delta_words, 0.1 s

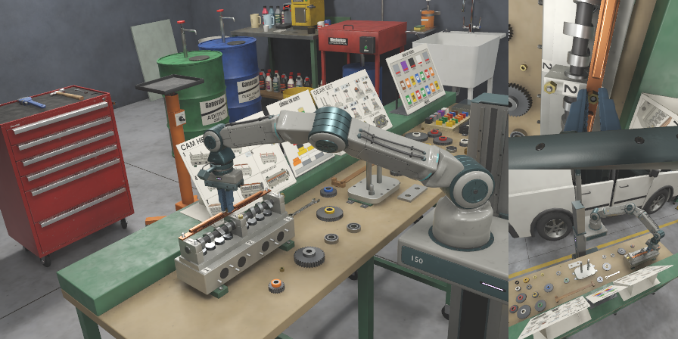R -146 719 1396, 1 100 -1, -88 1 48, 12. Base. Camera 906, -4 40 92, 100 9 0

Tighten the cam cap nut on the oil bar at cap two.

R left 1 near 2 cw 29 close 12 B500500500
